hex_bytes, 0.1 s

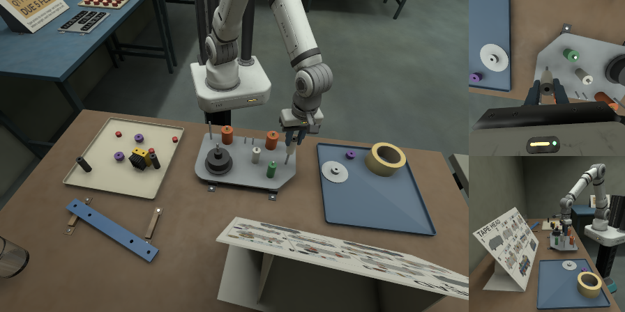R 197 561 491, 0 100 0, -99 0 -13, 26. Base. Camera 721, 1 79 61, 100 -2 0

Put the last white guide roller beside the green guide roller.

8027FF881800800800FF6800800800
